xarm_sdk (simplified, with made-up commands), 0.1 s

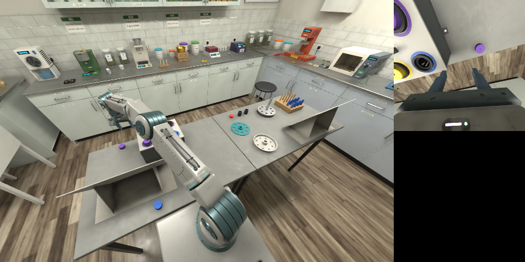R 750 265 1041, 17 -4 -98, 22 98 -1, 62. Base. Camera -3 116 1623, 64 -30 -71, -42 -91 0
arm.set_servo_cartesian([750.3, 265.4, 1041.2, -179.6, 10.0, 167.5])
arm.set_gripper_position(481)
base.move(0.0, 0.0, 0.0)

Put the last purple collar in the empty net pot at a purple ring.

arm.set_servo_cartesian([760.1, 313.3, 1018.6, -179.6, 17.8, 172.5])
